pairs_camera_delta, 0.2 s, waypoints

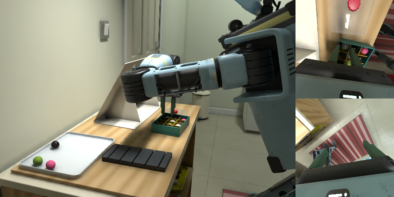R 467 -187 1487, -1 96 27, 63 -20 75, 110. L 86 55 1148, -2 96 27, 92 12 -38, 32. Base. Camera 423, 2 -96 -27

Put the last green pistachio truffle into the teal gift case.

R: position x=+0 y=+0 z=+0 | L: position x=-1 y=-15 z=-6 | base forward=+0 left=+0 turn_left=+0.0
